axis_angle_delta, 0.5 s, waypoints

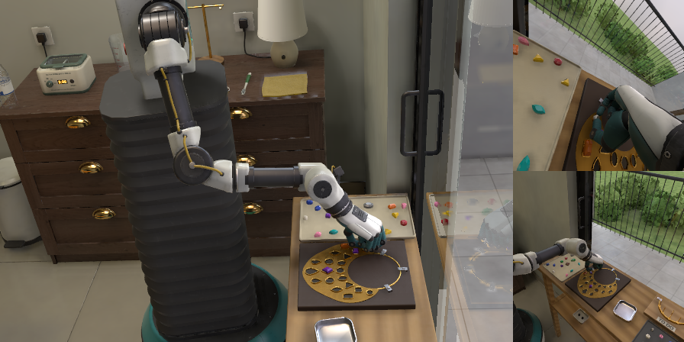R 436 -491 21, 0 0 -100, 91 -41 0, 2, tips 18 33 107, 19 56 108, 7 45 65, -10 41 58, -22 41 52. Base. Camera 147 -1714 1086, 3 84 -54, 99 -10 -10

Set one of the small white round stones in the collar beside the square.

position: 0.0 0.0 -0.1; gripper: 1.0; thumb: 0.0 -0.6 0.1; index: -0.1 0.8 0.0; middle: 0.0 0.0 0.1; ring: 0.0 0.0 0.1; little: 0.1 -0.1 0.0
base: 0.0 0.0 0.0
